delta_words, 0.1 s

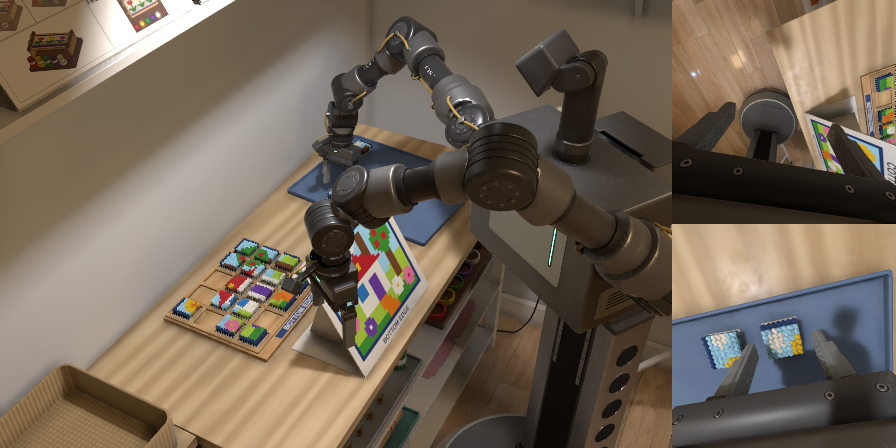R -35 1274 1827, -10 99 -14, -82 0 57, 65. L -35 994 999, 0 100 0, -45 0 89, 110. Base. Camera 1330, -2 61 79, 100 3 0

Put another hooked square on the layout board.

R right 1 down 6 near 2 L right 0 B500500500
